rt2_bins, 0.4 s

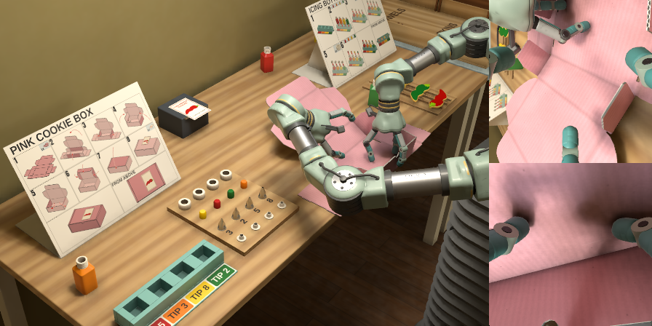R 470 29 23, -21 5 -98, -69 -71 11, 80, tips 0 -48 147, 41 25 146, -41 24 147. L 547 192 133, -10 -80 -59, -70 48 -53, 105, tips 0 60 146, 52 -30 147, -52 -31 146. Base. Camera -359 1406 1123, 59 -56 -59, -68 -73 1

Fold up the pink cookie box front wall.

0 128 128 128 128 128 128 111 128 128 128 129 127 128 127 128 128 138 137 123 87 154 157 66 128 128 128 128 128 128 128 128 128 128 128 128
